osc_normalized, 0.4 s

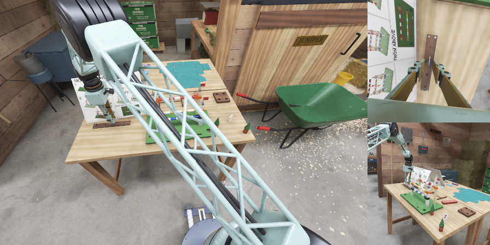R 691 715 65, -1 0 -100, -99 -17 1, 30. Base. Camera 59 213 754, 66 2 -75, 4 -100 0

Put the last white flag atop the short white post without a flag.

[0.002, -0.001, -0.163, 0.007, -0.004, 0.000, 0.65, 0.000, 0.000, 0.000]
